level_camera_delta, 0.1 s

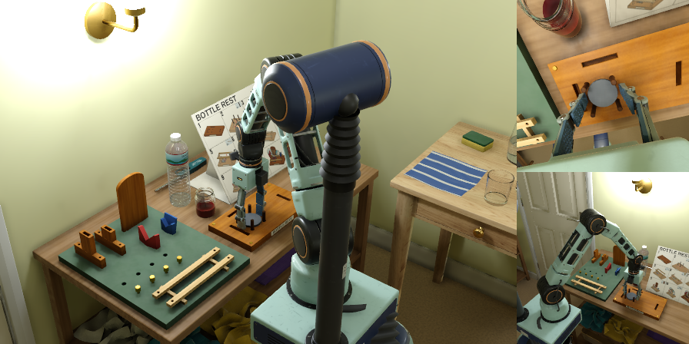R -22 1141 1570, 0 100 0, 62 0 78, 73. Base. Camera 1964, 0 53 85, 100 0 0

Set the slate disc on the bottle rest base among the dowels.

R500500500500500500501 B500500500
